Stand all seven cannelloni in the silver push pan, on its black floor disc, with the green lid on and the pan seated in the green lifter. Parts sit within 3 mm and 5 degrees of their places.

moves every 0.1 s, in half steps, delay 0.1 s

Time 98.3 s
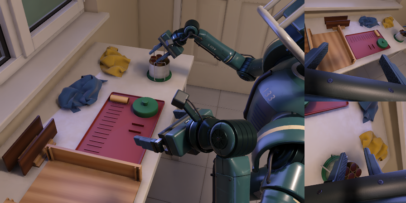C539 R500681545430570514432428514037e603680527 L505624376442550565573496568110e539657296

R465526440562434476500e479480512
R466530438560432476500e474482509
R467530440560432476500e471482504
R467530440558430477500e467484501
R466532438556430477500e462486498
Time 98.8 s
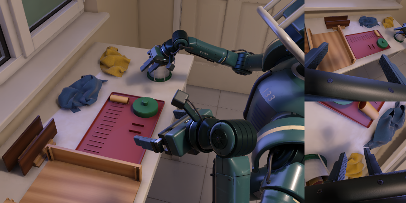C539 R491688529436576515435458436037e596675529 L505624376442550565573496568110e539656295

R466534438554430476500e457488493
R466534438549436480500
R465538440538450483500
R469540445523468488500
R476534458509484496500
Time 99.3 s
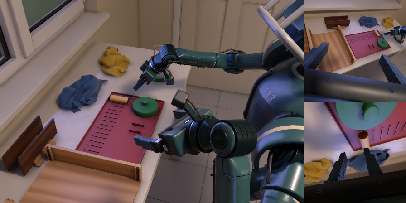C539 R482698514442580516472499404037e585674525 L505624376442550565573496568110e539657296

R485524474
R494512489500500500500
hold
hold
hold
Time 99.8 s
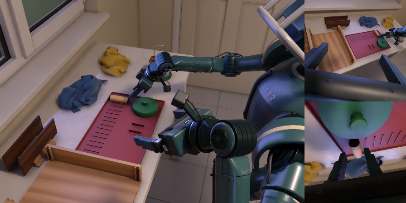C539 R480701510442580515475500403037e583675524 L505624376442550565573496568110e539657296

R495508503
R489520504
R483536505500502500500
R478546506
R479544504e489498494
R485536505e490494498
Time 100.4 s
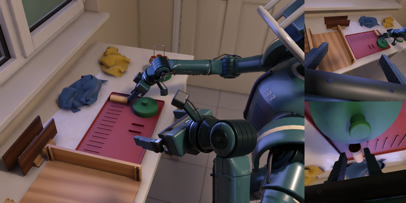C539 R476709511442580516474500404037e580676521 L505624376442550565573496568110e539657296

R489522504
R494516501
hold
hold
hold
